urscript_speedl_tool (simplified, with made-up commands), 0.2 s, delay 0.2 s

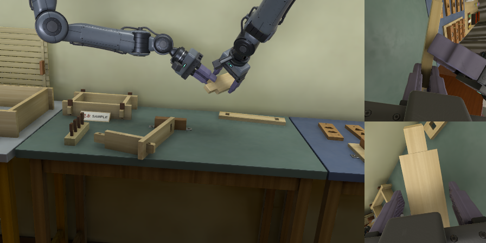R 167 280 1331, -21 74 64, 67 59 -46, 75. L 117 277 1312, 84 54 -2, 49 -77 -40, 15. Base. Camera 484, 2 31 95, 100 -6 0

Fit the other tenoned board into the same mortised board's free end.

right: speedl(in_tool([-0.007, -0.012, -0.056, 0.00, 0.00, 0.00]), a=5)
right: rq_move(51)
left: speedl(in_tool([0.000, 0.000, 0.000, 0.00, 0.00, 0.00]), a=5)
left: rq_move(255)
set_base([0.000, 0.000, 0.00])
